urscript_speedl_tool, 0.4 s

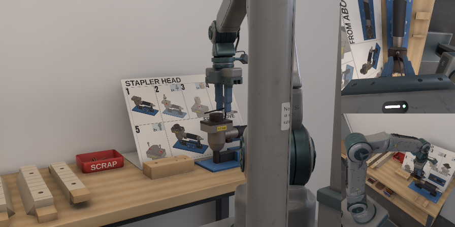R 157 176 1064, 1 100 0, 59 -1 -80, 23. Camera 355, 0 18 98, 100 3 0

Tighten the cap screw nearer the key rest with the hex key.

speedl(in_tool([-0.009, 0.000, 0.000, 0.00, 0.00, -0.03]), a=5)
rq_move(191)
